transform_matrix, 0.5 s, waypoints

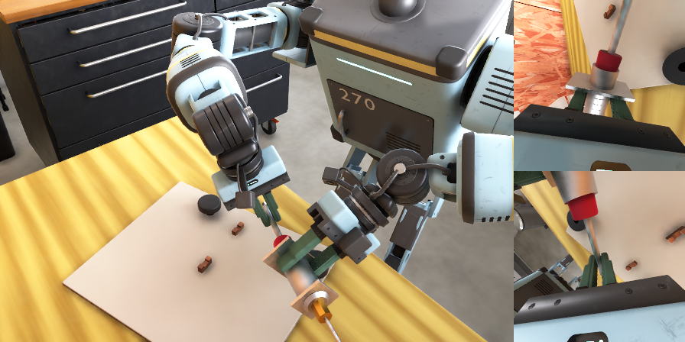R 516 27 89, -26 21 -94, 81 -49 -34, 9. L 589 136 104, 74 -35 -58, -46 37 -80, 38. Base. Camera 947 381 648, -58 -51 -63, -66 75 -1
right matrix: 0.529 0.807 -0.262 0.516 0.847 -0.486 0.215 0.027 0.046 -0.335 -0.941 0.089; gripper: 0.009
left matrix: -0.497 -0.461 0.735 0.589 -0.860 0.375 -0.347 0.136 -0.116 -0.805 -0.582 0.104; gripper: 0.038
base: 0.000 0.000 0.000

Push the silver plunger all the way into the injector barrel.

right matrix: 0.538 0.808 -0.239 0.551 0.838 -0.485 0.248 0.086 0.085 -0.334 -0.939 0.098; gripper: 0.000
left matrix: -0.533 -0.454 0.714 0.578 -0.840 0.381 -0.386 0.122 -0.097 -0.805 -0.585 0.103; gripper: 0.028
